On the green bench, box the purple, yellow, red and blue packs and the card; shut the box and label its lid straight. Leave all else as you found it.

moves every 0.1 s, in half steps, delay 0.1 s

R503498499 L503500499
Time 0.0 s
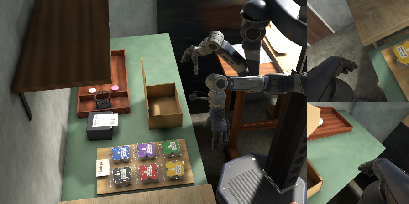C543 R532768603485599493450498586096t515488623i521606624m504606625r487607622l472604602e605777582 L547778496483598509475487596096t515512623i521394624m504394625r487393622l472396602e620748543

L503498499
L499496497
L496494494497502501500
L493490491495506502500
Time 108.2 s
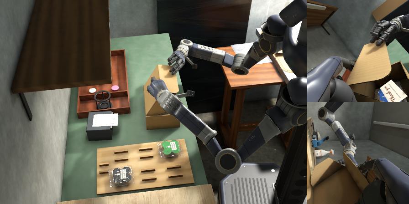C543 R506761583430526434539436434096t515483620i524605625m506607625r490540566l479539560e601779619 L495763549485585550529552420096t516509623i524394624m506394625r490460566l479461560e559760450

R514494530502496501500 L522524498488520519500
R513482531t500502502 L520522500484518517500
R508472527t500503503 L522524500485518515500t500502501
R504466521 L522530500490518513500t500503501
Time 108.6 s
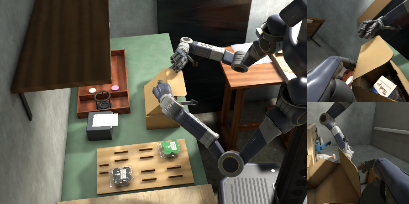C543 R509761589432526431543438435096t515484621i524606624m506607625r490540566l479539560e601777623 L499769549480586547510549414096t515509622i524393624m506394625r490460566l479461560e561762450

R502474512t500502501 L516522498495514507500i500502501e500502500
Lt500501500e496496498
R503498499
Li501503501
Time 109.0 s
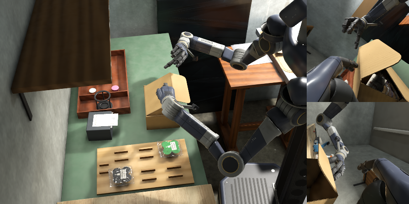C543 R509756592432526431543438435096t515487623i524606624m506607625r490540566l479539560e600775625 L502773549480587545499546411096t515512623i523394624m506394625r490460566l479461560e561763450

L503500499
hold
Li500503500
L502502496
Li500503501
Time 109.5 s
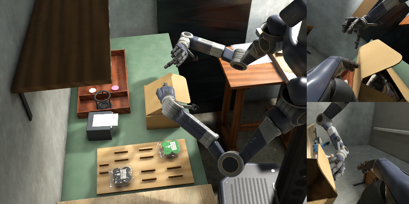C543 R509756592432526431543438435096t515488623i524606624m506607625r490540566l479539560e600775625 L502773549480587545499545411096t515512623i524395624m506394625r490460566l479461560e561763450

Li500506502
Li500507502
hold
Li500504501
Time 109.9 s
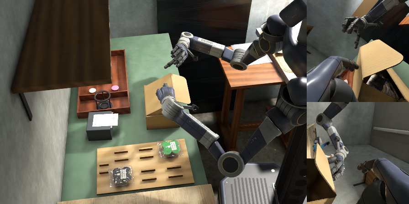C543 R509756592432526431543438435096t515488623i524606624m506607625r490540566l479539560e600775625 L502774548480587545499546411096t515512623i523400625m506394625r490460566l479461560e561763450

R501496498500502500500t500509501i500490501m500493500 L499496497i500505501
R502490496500504496500t500514501i500485501m500488500 L493488495
R503482497498510488500t500514501i500487500m500488500 L485478489i500505501
R504472495497516481500i500488500m500488500 L471468486497500501500i500500501
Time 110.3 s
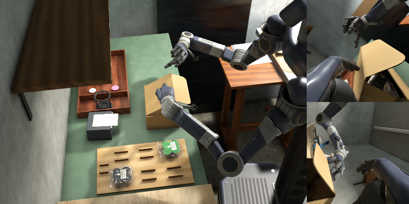C543 R509756592431527432541437434088t515495624i524595625m506600625r490540566l479539560e601776624 L501773548480587545499545411096t515512623i523404626m506394625r490460566l479461560e561762450

R503462493496520479500i500494500m500488500 L455468483493498501500i500492499
R503458493495524476500t500503498i500495500m500495500e526504506 L438478487487496501500i500491498
R503458493494524474500m500495500 L425488493478494500500i500493498
R503458493494524474500t500505500i500498500 L416498500472494499500e445418553
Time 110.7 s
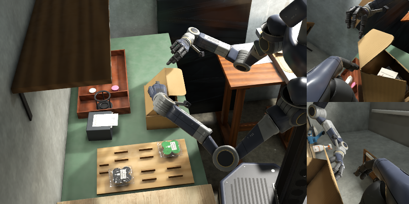C543 R509748591427538443517429431064t515506624i524584625m506586625r490540566l479539560e607777625 L489767545479590537500538408096t515512623i523397625m506394625r490460566l479461560e551751455

R501460492494524474500i500498500m500499500 L418510500472494499500
R500466489494524474500t500513500i500493500m500495499r500501498l500500499 L431528499474492500500
R500472485494526474500t500503500i500499500m500498500r500501500l501500500 L451546499476494501500
R498480480494526474500t500499500i500502500m500500501l501500500 L472564499480496500500
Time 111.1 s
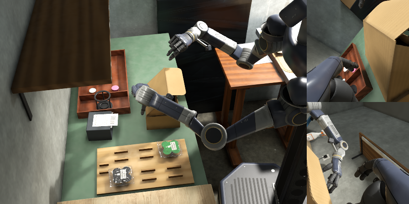C543 R509741590427549453493426433055t515512624i524581625m506583625r490540566l479539559e610776627 L474771544479596520505521402096t515512623i523395625m506394625r490460566l479461560e545739465

R496486479494524474500m500502500l500500501 L489570500487496501500
R497488477494524474500m500501500e500470532 L496556498491496501500
R497488477494524474500 L499532497495498502500
R496488479494524474500 L503514499
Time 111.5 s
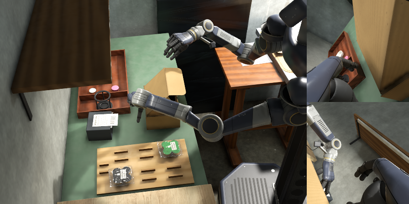C543 R508739586431563464465428441056t515511624i524582625m506583625r490541566l479539560e611771633 L469784544479597508507510401096t515512623i523395625m506394625r490460566l479461560e544739474

R495490476494524472500
R496494474494524472500 L503498499500500500500
R496498472494524472500
R494504472494526474500
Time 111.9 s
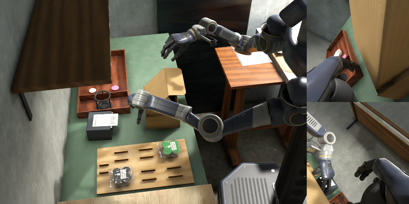C543 R507737582440575474441435452056t515511624i524583625m506583625r490541566l478539560e606762640 L469786544479597507507509401096t515512623i523395625m506394625r490460566l479461560e544740474

R495508470494526474500
R498512469494524474500
R498512469494526474500
R499514467494526474500
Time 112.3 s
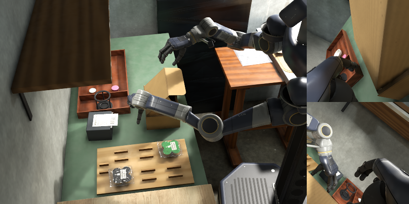C543 R506740575454586481419450469056t515511624i524583625m506583625r490541566l478539560e592755639 L469786544479597507507509401096t515512623i523395625m506394625r490460566l479461560e544740474

R498514469494524474500
R497516471494522474500 L503498497
R498512473497520477500
R500508480498514484500
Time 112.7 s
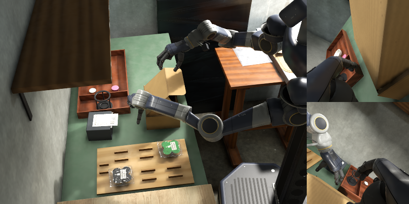C543 R505744570467593483408464485056t515511624i524583625m506583625r490541566l478539560e583751636 L469786544479597507507509401096t515512623i523395625m506394625r490460566l479461560e544740474

R501504487498510490500
R502500494500504496500
R502498496 L503498499
hold
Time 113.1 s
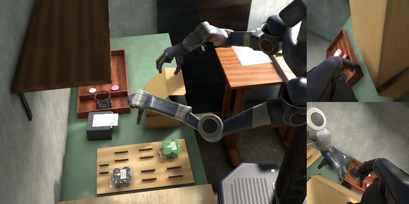C543 R505745567474595484404472493056t515511624i524583625m506583625r490541566l478539560e577748634 L469786544479597507507509401096t515512623i523395625m506394625r490460566l479461560e544740474

hold
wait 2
L503496497
hold
hold
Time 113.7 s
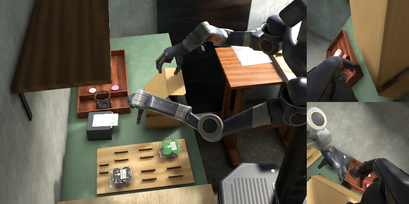C543 R505745567474595484404472493056t515511624i524583625m506583625r490541566l478539560e577747634 L469786544479597507507509401096t515512623i523395625m506394625r490460566l479461560e544740474

hold
R506542500500502494500e514518502 L506502500
R511580500500502489500e529538499 L511506500
R507570499e524536495 L517512501
R500540500501500498500 L519516501500502500500
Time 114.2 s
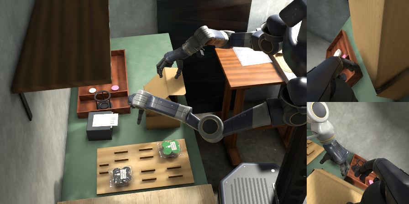C543 R506754567478596485403476494057t515511624i524583625m506583625r490541566l478539560e580751634 L470786544479597507507509401096t515512623i523395625m506394625r490460566l479461560e544741473

R494526500 L519516501
R488522497 L513510501
R486520496t499500500
R486518498
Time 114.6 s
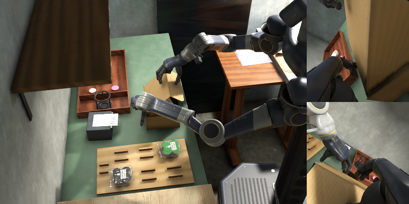C543 R505761567479597485403477494057t515510624i524583625m506583625r490541566l478539560e583755633 L473790545479597507506509401096t515512623i523395625m506394625r490460566l479461560e545744471

R487514499
R490512498t499502500
R501514498501500509500
R511520500499500519500 Li501499500
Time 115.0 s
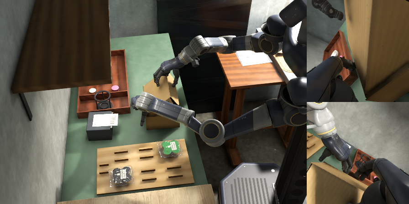C543 R502765567478596485403477493059t515509624i524583625m506583625r490541566l478539560e584758632 L473790545479597507507509401096t515512623i523395625m506394625r490460566l479461560e545744471

R517522501497502523500t500503500
R518522499499500523500
R518522499499500523500t500503500e560546490 Li501498499
R515522500499500523500t500503500e564544486
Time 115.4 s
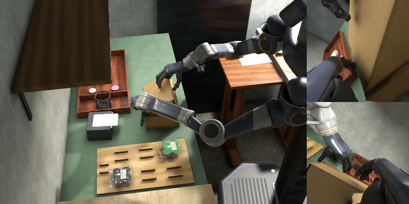C543 R504769567465592484407463494058t515510624i524583625m506583625r490541566l478539560e593767631 L473790545479597507507509401096t515512623i523395625m506394625r490460566l479461560e545744471

R515522500499500523500t500503500
R513524499499500523500
R513526499498500521500
R513524499499500519500
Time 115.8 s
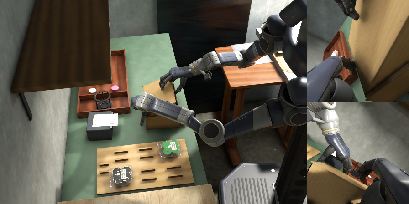C543 R506774567449585483415448494057t515511624i524583625m506583625r490541566l478539560e608777626 L473790545479597507507509401096t515512623i523394624m506394625r490460566l479461560e545744471

R523516501t501502500 Li502499500
R534512501501500498500
R532514500501500487500
R523520501501500483500t500499500
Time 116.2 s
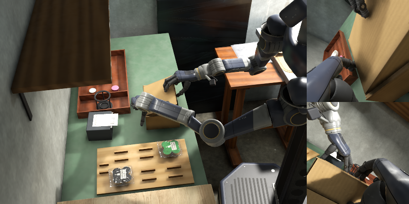C543 R511778568443580483419442495055t515513624i524583625m506583625r490541566l478539560e621782621 L473790545479597507507509401096t515512623i524393624m506394625r490460566l479461560e545744471

R515526500501500487500t500498500 Li499501500
R511530500501500492500
R509530499
R507528499m500497499
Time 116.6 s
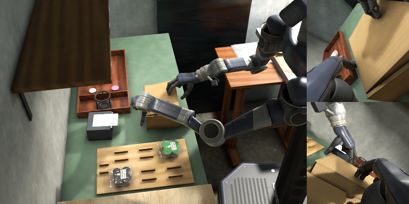C543 R515783568451585483414449494057t515511624i524583625m506584626r490541566l478539560e622781622 L473790545479597507506509401096t515512623i524394624m506394625r490460566l479461560e545744471

R504520500
R503512499
R503506499m500498500
hold
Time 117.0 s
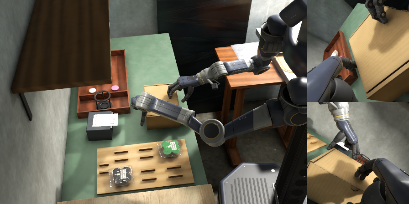C543 R515788568451586484414450494057t515511624i524583625m506583625r490541566l478539560e625781621 L473790545479597507506509401096t515512623i524394624m506394625r490460566l479461560e545744471

hold
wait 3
R502500501m500498501
hold
hold
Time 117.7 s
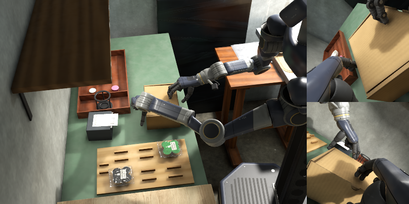C543 R515788568451586484414450494057t515511624i524583625m507582626r490541566l478539560e625781621 L473790545479597507507509401096t515512623i524394624m506394625r490460566l479461560e545744471

hold
R504486500t500509500i500491500m500490499 L501492498
R509470499t500512500i500488500m500487499 L498482499
R513454499t500511500i500489500m500494500 L496474498
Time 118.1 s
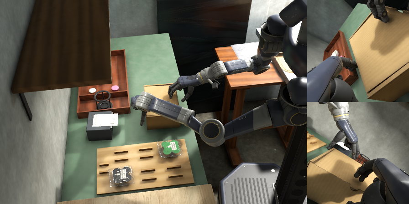C543 R516785568451586484414450495041t515518624i524575625m507573625r490541566l478539560e624781622 L472788545479597507507509401096t515512623i524394624m506394625r490460566l479461560e545743471

R518444499t500503500i500495500m500496500e478486521 L499470497e494478500
R515450500t500502500i500498500e477486519 L499452497
R510462498t500503499i500498499m500497499l501500499 L497434497
R499470493t501514497i499492499m499493498r500500497l501500498 L499426493499498502500
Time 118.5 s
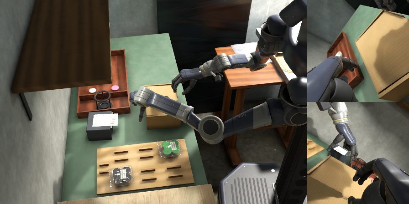C543 R519776568451586484414450494032t515523624i524570625m507570625r490541566l478539560e621779625 L471780545479597507506509401096t515512623i524394624m506394625r490460566l479461560e544739471

R483472489501502503500t500503500i500499500m500499500r500499500l500500499 L502424484500496504500
R462462482503504503500t501509498i500496499m500496499r500500499l500500499 L512426466500490511500
R448448474505504504500t499494501i501504500m500504501r500500501l500500501e396478500 L522428446498482514500e511486416
R440436468506504507500i500504501m500503501e382462503 L530432432499478519500e521486403
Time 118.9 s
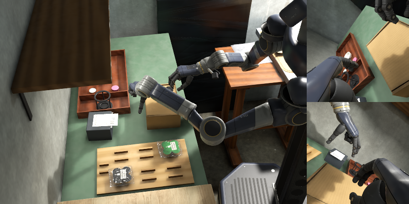C543 R513768566450585486414449495018t516532623i523565624m506565624r490540565l479539559e611778624 L473764540473596505512509401096t515512623i524394624m506394625r490460566l479461560e543734464

R436432467505506509500t499493502i500504501e385454496 L537434427497476523500
R435436464505506509500t500497501 L540436425497476523500
R434448466505504509500 L539436427499476523500
R431476467505504509500 L539434427499476523500
